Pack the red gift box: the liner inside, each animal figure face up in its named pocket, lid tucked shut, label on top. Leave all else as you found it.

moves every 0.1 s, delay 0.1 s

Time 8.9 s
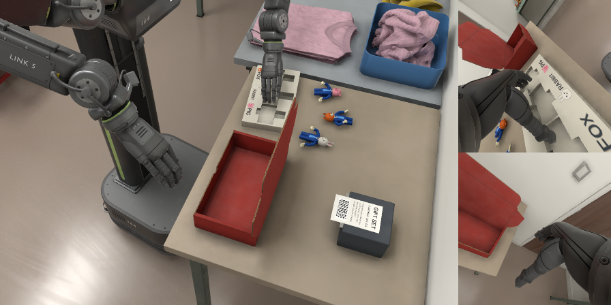C552 R467668375500600500585500447081t513490603i518589604m503590605r489590602l476588586e379596403 L533734499516599494521502598080t513520598i517402599m503402600r489401597l477403579e541645581

hold
L499499500
hold
hold
L499499501
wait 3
L499501500
L499503499500501499500
L499505499
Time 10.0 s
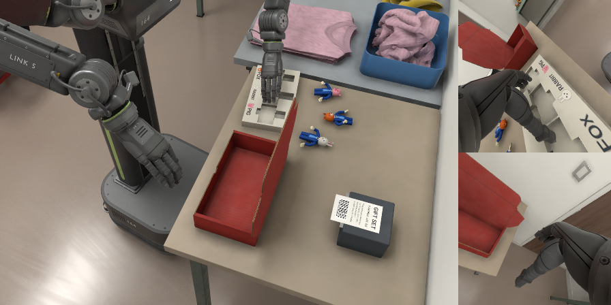C552 R467668375500600500585500447081t513490603i518589604m503590605r489590602l476588586e379596403 L533734499516599494521502598080t513520598i517402599m503402600r489401597l477403579e541645581

L499505499
L499505499
L499506499
L499506500
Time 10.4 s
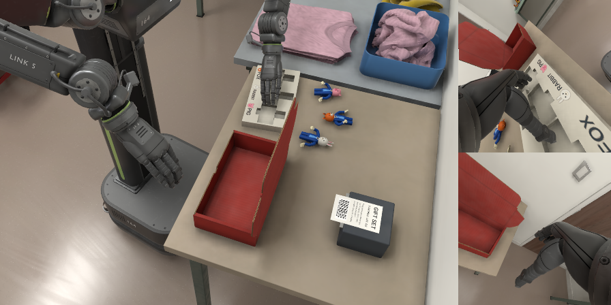C552 R467668375500600500585500447081t513490603i518589604m503590605r489590602l476588586e379596403 L532736498517598494522502597080t513520598i517402599m503402600r489401597l477403579e542646580

L499506500
L499506500
L499507500
L500507501
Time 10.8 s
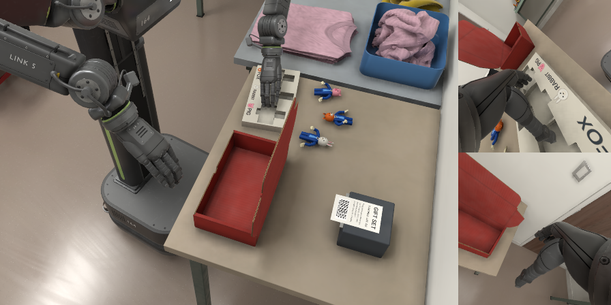C552 R467668375500600500585500447081t513490603i518589604m503590605r489590602l476588586e379596403 L532738498517598494522502598080t513520598i517402599m503402600r489401597l477403579e542648580

L500507501
L500506501
L499506501
L499506501
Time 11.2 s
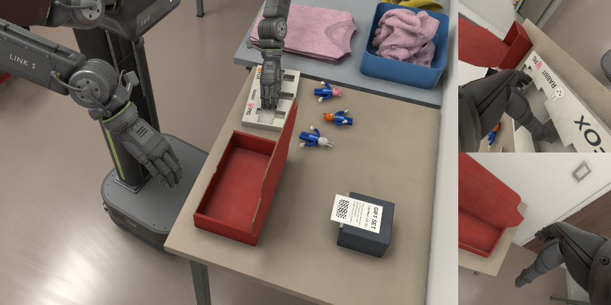C552 R467668375500600500585500447081t513490603i518589604m503590605r489590602l476588586e379596403 L533740498517598494522502598080t513520598i517402599m503402600r489401597l477403579e541650579

L499506501t501500500
L500499501
L500499501t502500500
Li501500500
